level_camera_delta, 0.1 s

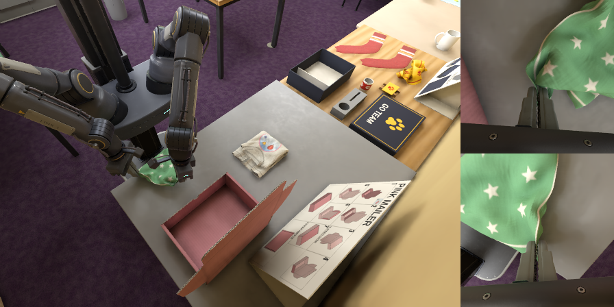R -331 775 424, 14 99 -2, -12 0 -99, 2. L -160 777 404, -12 99 -5, -39 0 92, 2. Base. Camera 832, 1 83 55, 100 -2 0

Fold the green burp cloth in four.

R499499499500498500498 L500498500500500500499
